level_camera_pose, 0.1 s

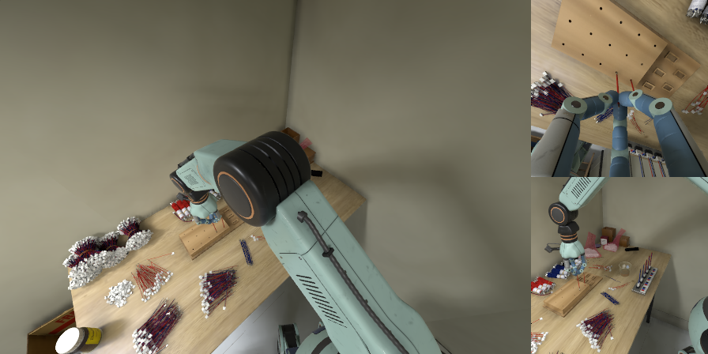R -205 658 356, 4 100 1, 76 -4 65, 0, tips 0 -9 146, 6 3 145, -5 4 145. Base. Camera 796, 0 76 65, 100 0 0
R449664339504600501576496565000t500500500i500500500m500500500 B500500500

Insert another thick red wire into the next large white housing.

R449651339504600501576496565000t500505498i493496496m508496495
